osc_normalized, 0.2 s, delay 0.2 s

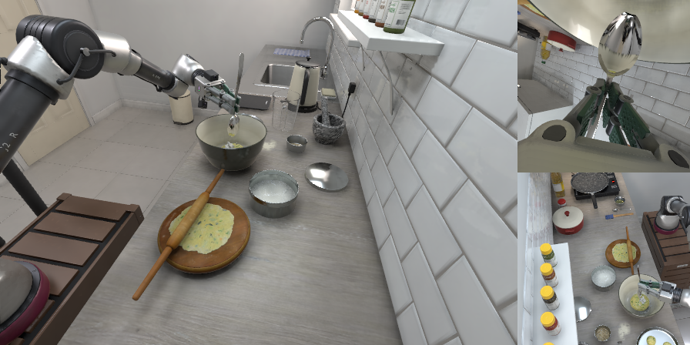R 621 487 215, 80 -56 -19, 57 82 -1, 9. Camera 798 -195 515, -9 77 -63, 99 16 5

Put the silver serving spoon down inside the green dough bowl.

[0.030, -0.019, -0.028, 0.127, 0.179, -0.001, 1.00]
